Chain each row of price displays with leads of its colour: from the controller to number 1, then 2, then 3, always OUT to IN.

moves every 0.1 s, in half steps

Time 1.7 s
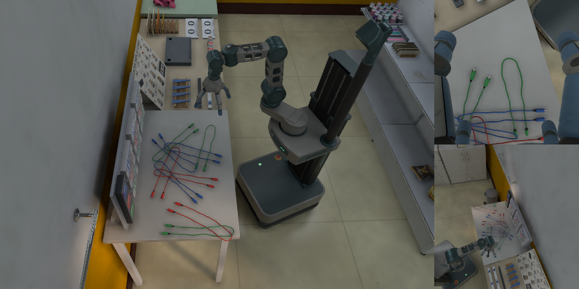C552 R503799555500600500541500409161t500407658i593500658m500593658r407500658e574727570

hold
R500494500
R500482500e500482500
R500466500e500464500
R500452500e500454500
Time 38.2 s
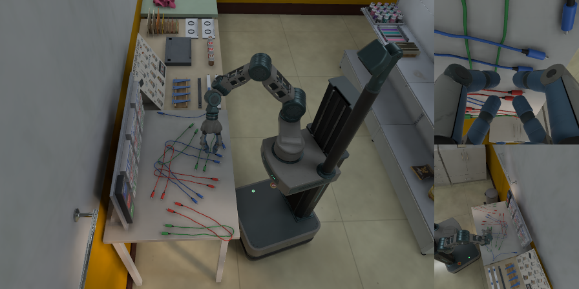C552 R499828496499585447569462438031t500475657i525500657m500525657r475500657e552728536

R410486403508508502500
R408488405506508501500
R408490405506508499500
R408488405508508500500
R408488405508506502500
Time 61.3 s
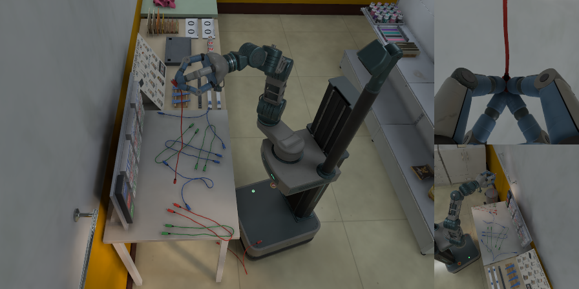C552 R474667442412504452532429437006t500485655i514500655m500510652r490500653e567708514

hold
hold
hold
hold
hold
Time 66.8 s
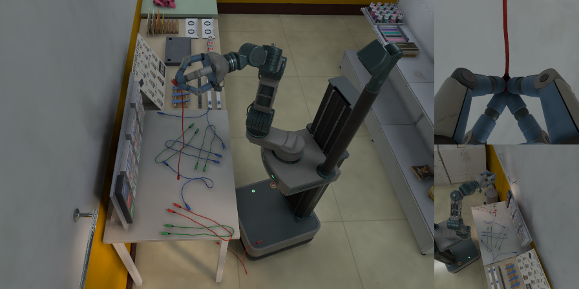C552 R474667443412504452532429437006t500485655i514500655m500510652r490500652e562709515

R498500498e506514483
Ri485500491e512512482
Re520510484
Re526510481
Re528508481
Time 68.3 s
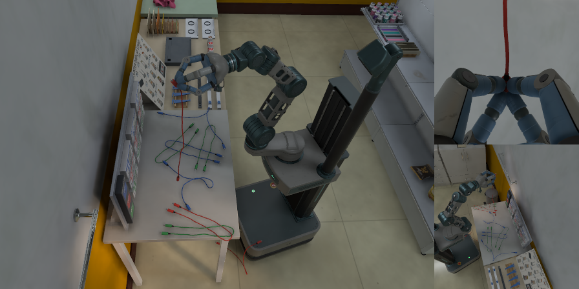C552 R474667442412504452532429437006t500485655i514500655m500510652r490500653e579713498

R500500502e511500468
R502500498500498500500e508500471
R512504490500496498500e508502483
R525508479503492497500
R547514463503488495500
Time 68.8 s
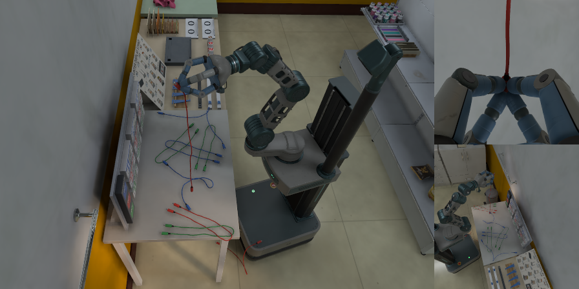C552 R478668439414506449533430437006t500485655i514500655m500510652r490500653e581713492

R564520448504484493500
R580526433506482489500t500509495m500489494r511500494
R587530426509478488500t500512493i480500487m500484490r516500490
R587532426511478488500t500515491i476500484m500480487r520500487
R580534433511480488500t500518489i472500480m500477483r523500483
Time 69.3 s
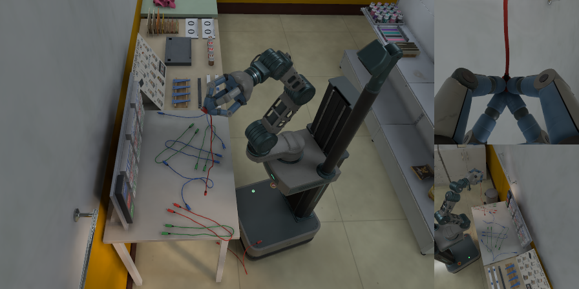C552 R500676422425517436537430438005t500485655i514500655m500509652r491500652e587717491

R565540444511484488500t500521486i468500475m500473479r526500479
R549548463513488486500t500523484i465500472m500470476r530500476
R527554487514494484500i465500471r530500476
R513556507514500483500
R505558524516506483500m500471476
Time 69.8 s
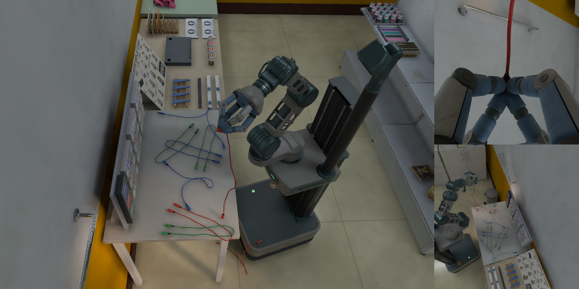C552 R509690416432534435532433433005t500485655i514500655m500508652r492500652e591719490

R502558537516510483500
R502556549515514485500
R500556557514516484500
R501558562514518483500
R501560564514516481500
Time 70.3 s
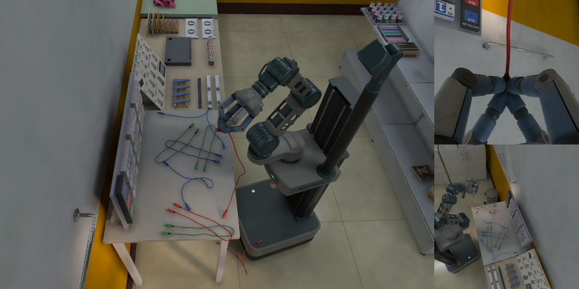C552 R509705431430551449513439422005t500485655i514500655m500508652r492500652e595723492

R498562569515516479500
R497566573515516477500
R498570577516514475500
R498572577516514473500
R496572579516514473500
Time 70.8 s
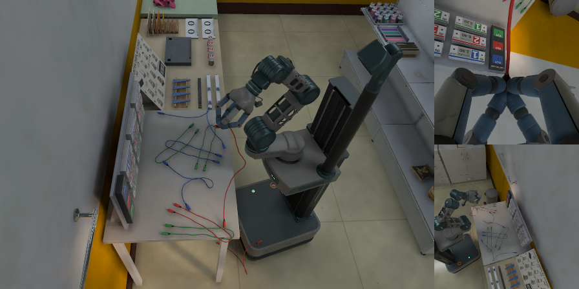C552 R509724451438571466490450414005t500485655i514500655m500508652r492500652e596724499

R496572579514514474500
R498574579513518476500
R499574582511524478500
R500574578508532481500
R500572576505540487500
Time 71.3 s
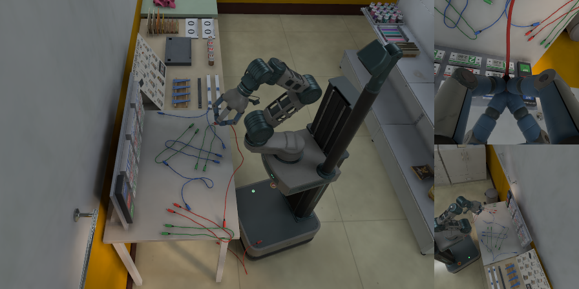C552 R508744472448584484463461416005t500485655i514500655m500508652r492500652e599726502

R500574576502548492500
R503576574501554496500
R502576576503558497500
R503574574503558497500
R499570571500556498500
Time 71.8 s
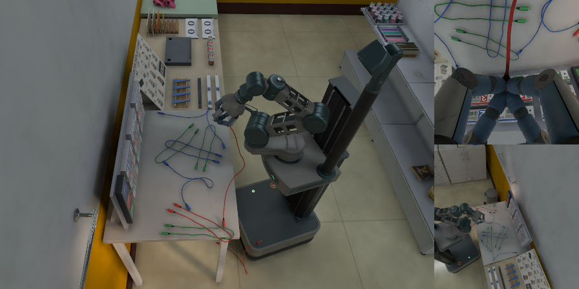C552 R508764492450586510426464443005t500485655i514500655m500508652r492500652e605734470

R499568571500554498500e447492356
R499570571500552498500
R502570568500548498500e429440401
R504560560502534500500e420432424
R504546548502522500500e436434456
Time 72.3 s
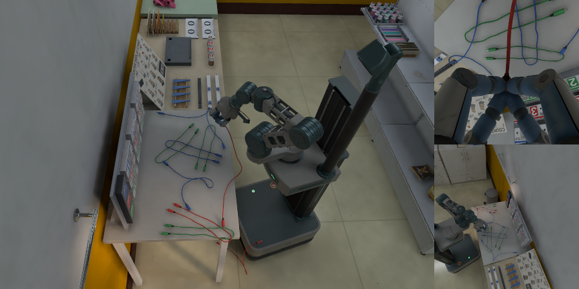C552 R508781510459587528410464476005t500485655i514500655m500508652r492500652e588725442

R504538538502514500500e455448489
R502536537502512500500e467458511
R500550547502510500500e457454528
R500568559503510503500e443454547
R500578569503508503500e436456572
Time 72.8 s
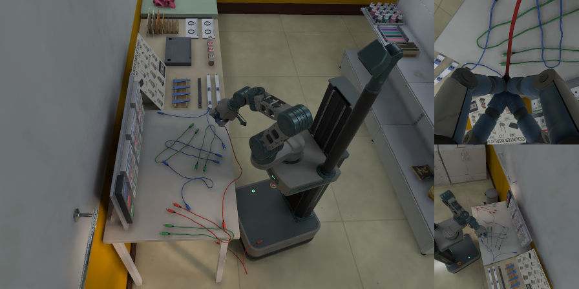C552 R509795523461586533408464485005t500485655i514500655m500508652r492500652e574712446

R501582574502508502500e436466591
R501582574502508500500e439480604
R501580574504508501500e447496607
R501578572503508503500e455510607
R504574570503506503500e464524603
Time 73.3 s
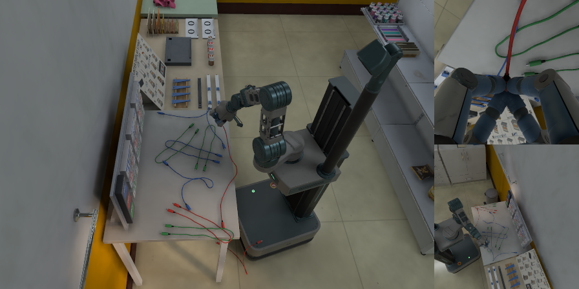C552 R510816542462585536408463491005t500485655i514500655m500508652r492500652e559708472

R504568570505506503500e470530596
R505562571505506505500
R505556564505506505500
R502550558505504503500
R494542546503502503500
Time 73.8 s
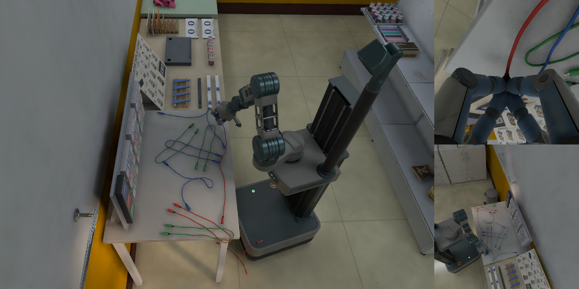C552 R511831558462583541408460494005t500485655i514500655m500508652r492500652e553716495

R490536539503502503500
R488530528
R488526518
R489518512t500521487i469500476m500474480r526500480
R492510509t500516491i475500483m500481487r519500487
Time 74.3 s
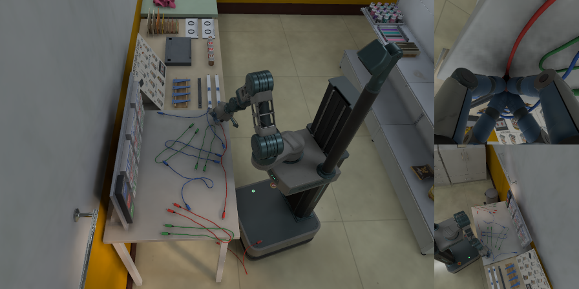C552 R508838564461582542409460494005t500485655i514500655m500509652r492500652e549722505

R495504503t500510494i483500489m500488492r512500492
Rt500508495i486500491m500491494r509500494
R500500500
Rm500490494
hold
Rt500508496i487500492r509500494
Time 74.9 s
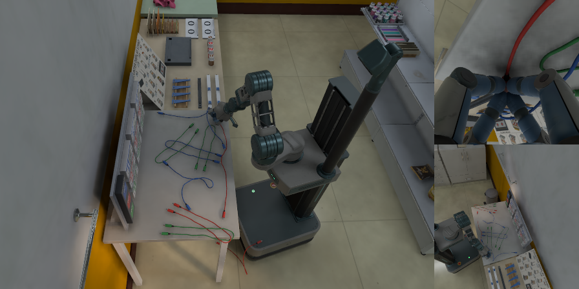C552 R508839565461582542409460494006t500485654i514500655m500510652r490500653e548723505

Rt500503499i494500496m500498499r502500499
Rt500494502i505500501m500509503r491500503
Rt500490503i512500503m500516505r484500505
Rt500489503i513500503
Rt500494502i510500503
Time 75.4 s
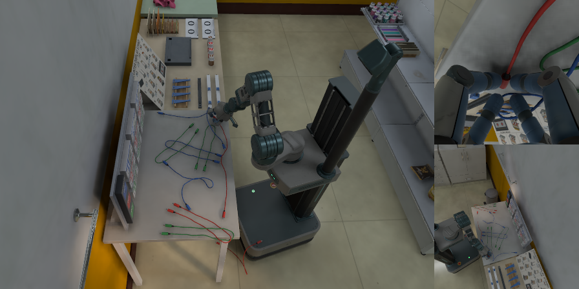C552 R508839565461582542409459494027t500476657i522500657m500522656r478500657e548723505

Ri504500501
hold
hold
hold
R500498500
R500494500
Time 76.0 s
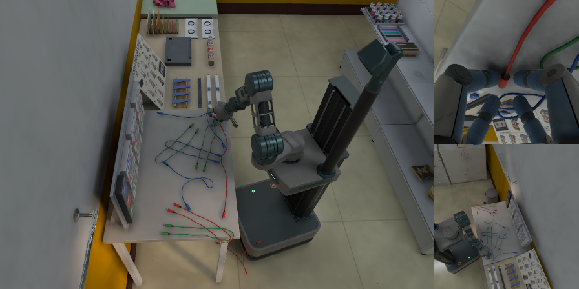C552 R508838565461582542409460494032t500474658i526500658m500525657r474500657e548722505

R501488496
R500478490500496500500
R498470481498488500500
R494466462498476500500
R488470440498462498500
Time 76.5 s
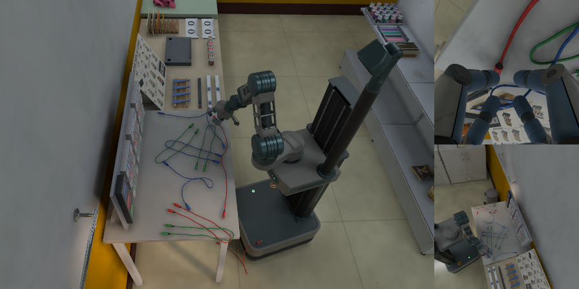C552 R507832560458582538409460487032t500474658i526500658m500525657r474500658e551719500

R481480416498446498500
R476486401497434495500
R475492395497430495500
R472492392497428495500
R472494390499426496500
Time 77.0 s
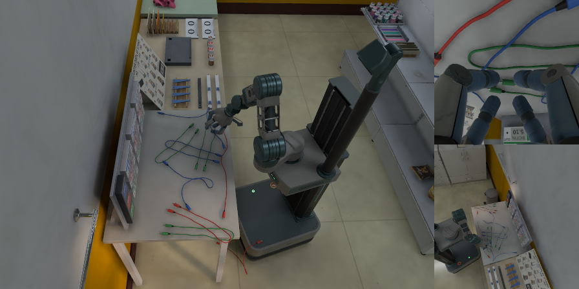C552 R501829534448585510429463440032t500474658i526500658m500525657r474500658e555716493

R472492390499426496500
R470492389499428496500
R470492389499428496500
R470494391501428496500
R470492389501428496500
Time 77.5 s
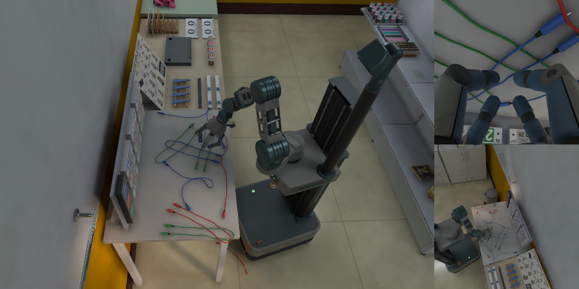C552 R494827504456587477479465409032t500474658i526500658m500525657r474500658e552715487

R470492389501428496500
R470492389503428497500
R470494389503428497500
R468492389505428497500
R468492389504428499500
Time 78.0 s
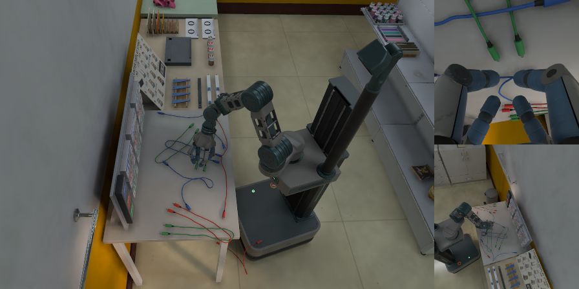C552 R488825477479589459533467411032t500474658i526500658m500525657r474500658e543717479

R468492389504430499500
R471494387504430499500
R469494387504428501500
R469492387504428501500
R470492391504432501500
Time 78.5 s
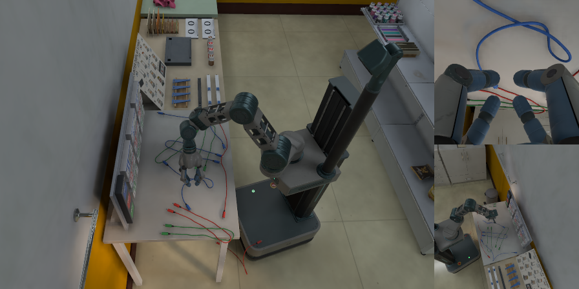C552 R480823445510591460584471454032t500474658i526500658m500525657r474500658e530723467

R474494400502440502500e453538451
R479494418502450502500
R486496442502464502500
R491498465500478502500
R495500485498490500500
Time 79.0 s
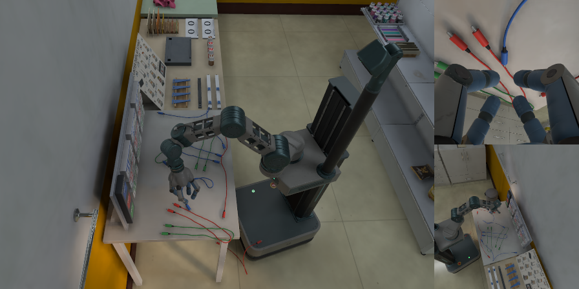C552 R476822426524592469596472490032t500474658i526500658m500525657r474500658e520730457

hold
hold
hold
R502514500493502496500
R502534500486502491500
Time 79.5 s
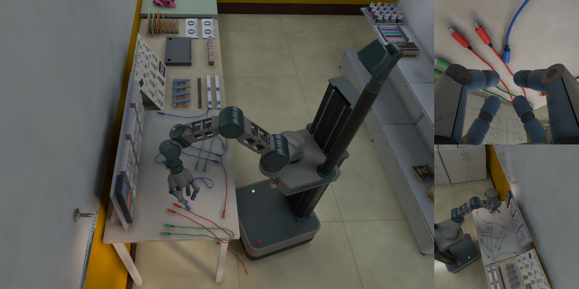C552 R476823425525591468595471492032t500474658i526500658m500525657r474500658e519731458

R500554502477504483500
R500564500473506482500
R502558502479504485500
R502544500488502491500
R502530498
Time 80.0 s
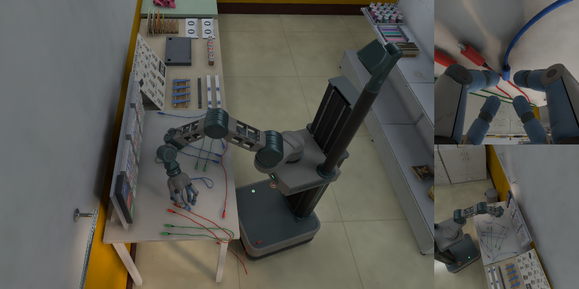C552 R476835425535581453591458495032t500474658i526500658m500525657r474500658e505744467

R500522500
R500512500
hold
Rt500499500
Rt500498500
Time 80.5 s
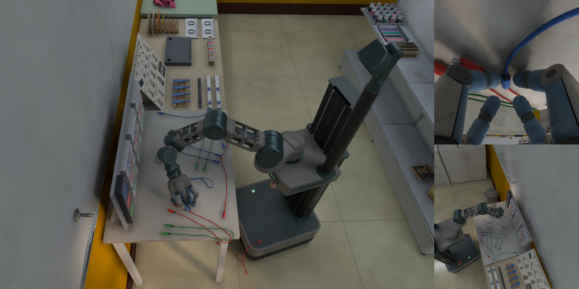C552 R476839425535580451591458496031t500476657i525500657m500525657r474500658e505746467

hold
Rt500510500i489500500m500488500r512500500
Rt500506498i490500496m500489496r511500496
R500502500t500517492i475500486m500474486r526500486
Rt500526484i462500473m500463473r537500473
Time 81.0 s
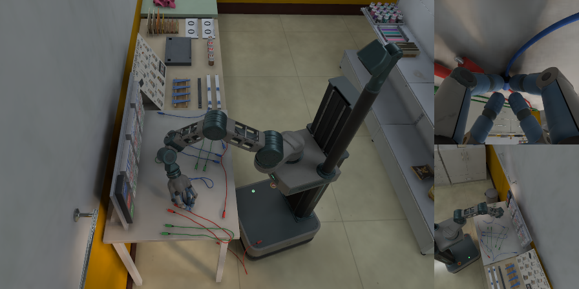C552 R476839425535580452591458495012t500483655i516500655m500513654r486500654e505746467

Rm500468477r532500477
Rt500520489i470500481m500476484r524500484
Rt500515492i477500486m500484490r516500490
Rt500510495i484500491m500490495r510500495
hold
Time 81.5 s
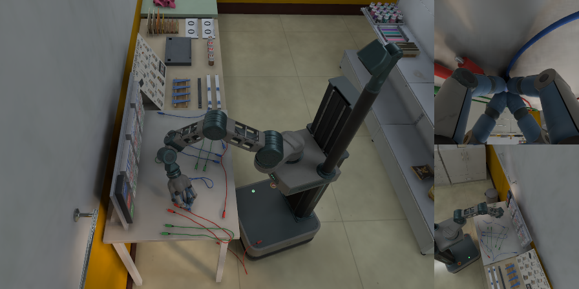C552 R476839425535580452591458495006t500485655i514500655m500509652r491500652e505746467

hold
hold
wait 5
R502494502
R505488503
R521484507
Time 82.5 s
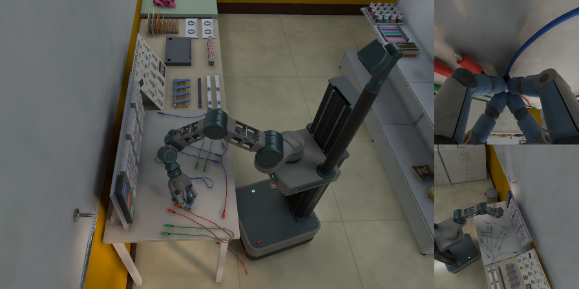C552 R477838425535580451591458495006t500485655i514500655m500510653r490500653e505745467

R539484508
R563490511500502500500
R579494513
R585496514
R579500513500500500500t500513493i480500488m500485490r515500490
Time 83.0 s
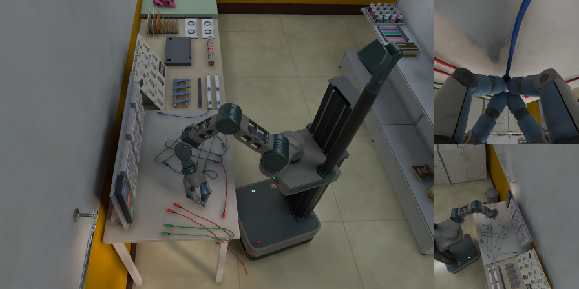C552 R493836428534580451591458494006t500485655i514500655m500510653r490500653e517734465

R561506509t500516491i476500484m500481487r519500487
R540512506i477500485m500482488r518500488
R520514504t500513494i481500489m500486492r514500492e511506496
R506514501t500510495i484500491m500489494r511500494
hold
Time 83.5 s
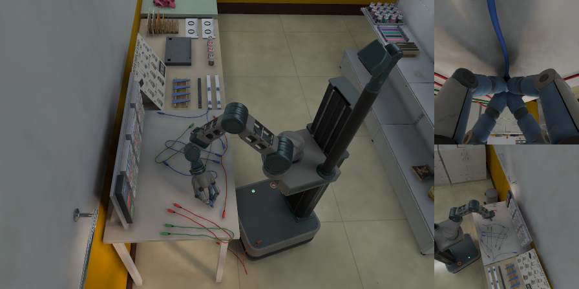C552 R503839430534580451591458494006t500485655i514500655m500509653r490500653e523732465

hold
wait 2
Ri484500491m500489493r511500493
Rt500505497i490500494m500495496r505500496
Rt500497500i502500499m500507501r493500501
Rt500490502i511500502m500515504r485500504
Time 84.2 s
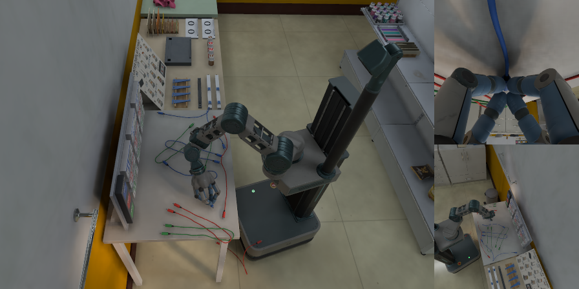C552 R502839430534580451591458494010t500484655i514500655m500512653r488500653e523733465

Rt500489503i512500503m500515505
Rt500491502r489500503
Rt500497501
Ri501500500m500502500
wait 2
R500500500
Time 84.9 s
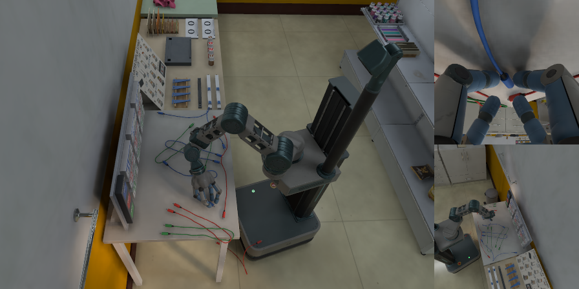C552 R502839430534580451591458494032t500475658i525500657m500526657r474500657e523733465

R500496500
R500492502500502500500
R498482502500504500500
R496472501500506500500
R491466502502516500500
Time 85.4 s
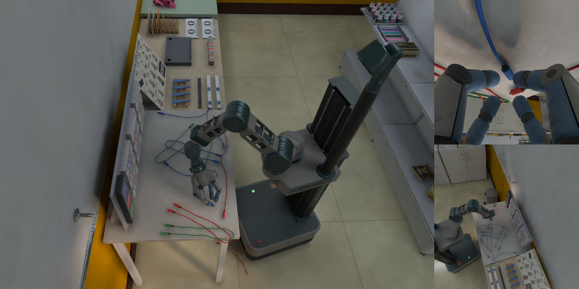C552 R502835430533580450591458492032t500474658i525500657m500526657r474500657e525730465

R487468503502530500500
R482474500502544500500
R476482497503556503500
R472488496506564501500
R472490496506568501500
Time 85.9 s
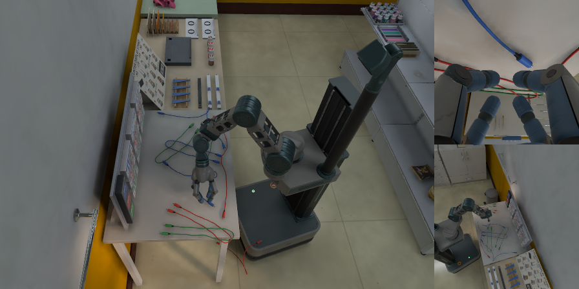C552 R495829429506583444577460449032t500474658i525500657m500526657r474500657e534723465

R470492496506570499500
R471492494506570499500
R471492494506568499500
R472490496507568497500
R471490494507570497500
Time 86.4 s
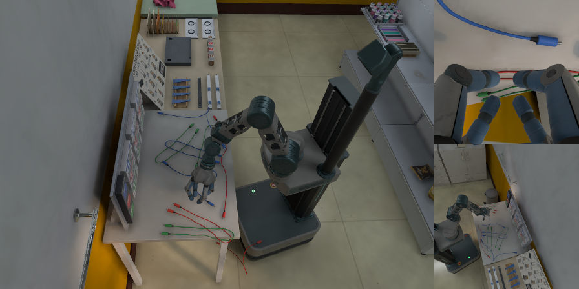C552 R486827429474586455531463412032t500474658i525500657m500526657r474500657e546717459

R469490491507570497500
R469492491505568497500
R469490493505568495500
R469492493503570495500
R469492491503570495500
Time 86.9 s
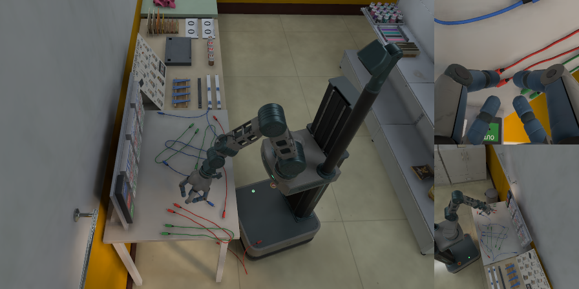C552 R478825427457588480472466410032t500474658i525500657m500526657r474500657e555715447

R467492491503570495500
R467490493504570493500
R467490493501570494500
R469492493499568494500
R471494492499562494500e475530462
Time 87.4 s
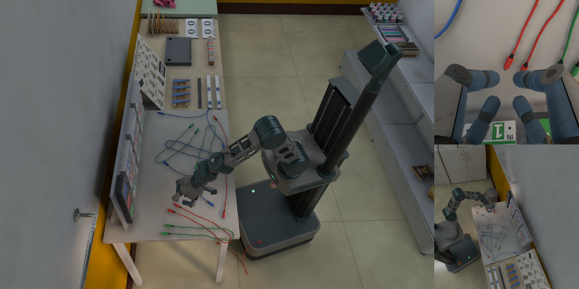C552 R470822426458591505427470439032t500474658i525500657m500526657r474500657e552719436

R475494495499552496500
R482496496500538498500
R488496499500524498500
R494498501500512500500
R498500500
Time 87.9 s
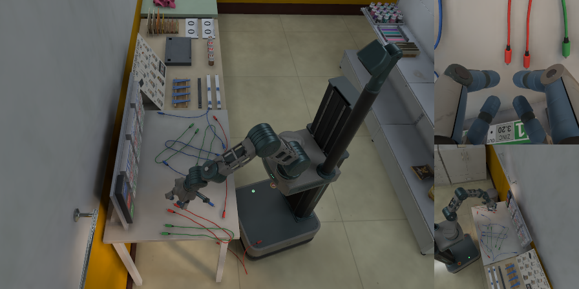C552 R466821426464592517411472465032t500474658i525500657m500526657r474500657e547724431

hold
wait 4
R500500502
hold
hold
hold
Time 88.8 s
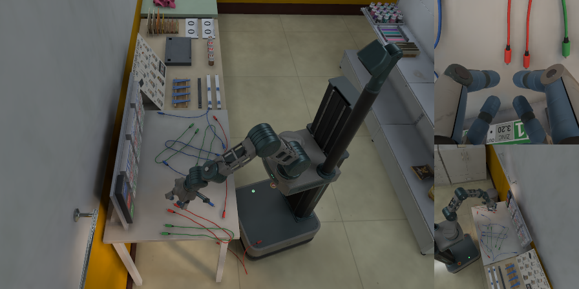C552 R466821426464592517411472465032t500474658i525500657m500526657r474500657e547724431

R500516500503500507500
R498534500507502514500
R496554499513504523500
R496566499515506528500
R498560498512504523500
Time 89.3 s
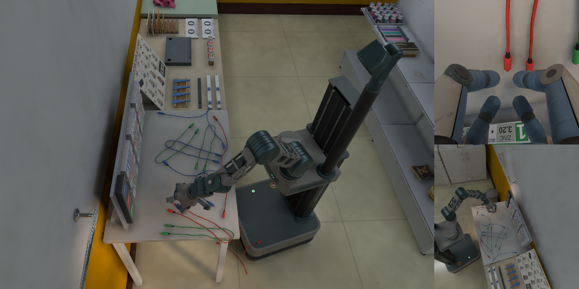C552 R465831426452584525415462465032t500474658i525500657m500526657r474500657e546730425

R498544498507500514500
R500530502
R500524500502500502500
R500514500
hold
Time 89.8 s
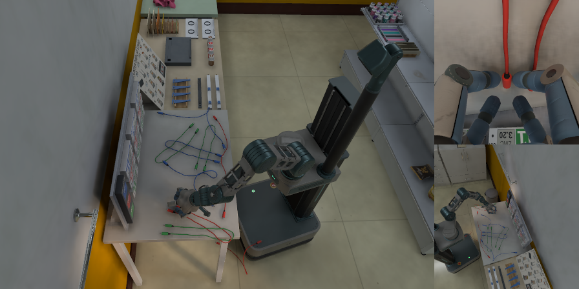C552 R464839426447580528417457464031t500476657i524500657m500526657r474500657e544735421

hold
Rt500505500i496500500m500495500r505500500
Rt500510500i490500500m500488500r511500500
R500504500r511500500
Rt500504498i494500497m500493497r507500497
Rt500510493i483500490m500485490r515500490
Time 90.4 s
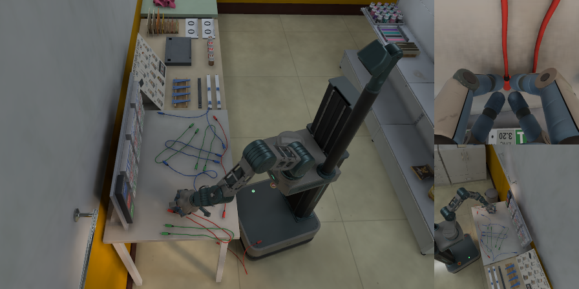C552 R464839426447580528417458463014t500482658i519500658m500515657r484500657e544735421

Rt500524486i466500478m500470479r530500479
Rt500526485i463500475m500469478r531500478
Rt500525486r527500481
Rt500524485i464500474m500473480r527500480
Rr528500480
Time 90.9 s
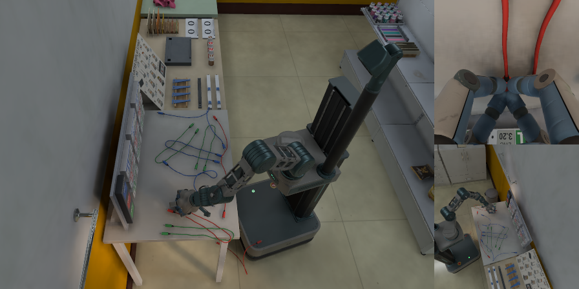C552 R464839426447580528417458464003t500487656i514500655m500508653r491500652e544735421

Rt500519489i471500481m500479486r522500486
Rt500514493i479500488m500486492r514500492
Rt500512494i481500490m500488493r512500493
hold
Rt500514493i479500488m500485491r515500491
Rt500517491i474500484m500481488r519500488
